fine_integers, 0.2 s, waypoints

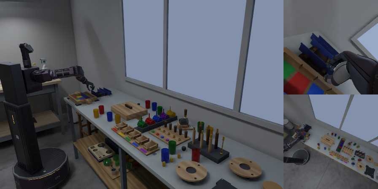R 579 -211 94, 10 -3 -99, 93 -34 11, 20, tips 12 23 104, 20 55 106, 5 55 105, -8 34 56, -18 33 50. Base. Camera -908 -1891 732, 79 53 -31, 55 -83 -2
57864,-21127,9355,24988,17535,987,1961,1230,2297,10409,2007,5497,10572,526,5539,10537,-797,3402,5550,-1766,3261,4966,0,0,0

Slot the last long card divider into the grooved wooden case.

63335,-22260,9360,25032,17565,887,1989,1227,2308,10409,2009,5491,10573,523,5534,10539,-803,3423,5476,-1716,3200,4913,1,-17,-1
